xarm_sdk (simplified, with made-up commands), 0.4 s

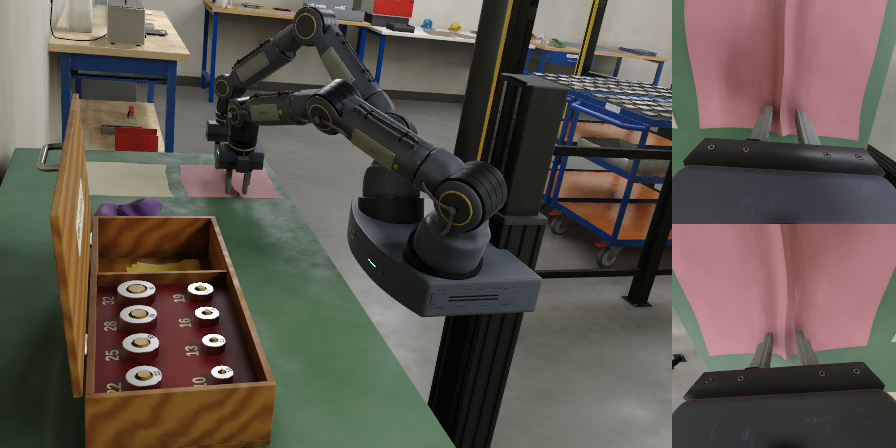R 393 -581 13, 0 0 -100, 100 -1 0, 32. L 395 -377 16, 0 -25 -97, -100 1 0, 33. Base. Camera 723 1292 616, -32 -87 -37, -95 30 12
right.set_servo_cartesian([392.5, -580.7, 13.5, -180.0, 0.1, 89.5])
right.set_gripper_position(244)
left.set_servo_cartesian([394.6, -377.0, 15.6, 180.0, -14.5, -90.5])
left.set_gripper_position(255)
base.move(0.0, 0.0, 0.0)

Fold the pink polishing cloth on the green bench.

right.set_servo_cartesian([392.4, -580.2, 10.3, -180.0, 0.1, 89.5])
right.set_gripper_position(221)
left.set_servo_cartesian([394.5, -377.3, 12.6, 179.9, -14.3, -90.4])
left.set_gripper_position(209)
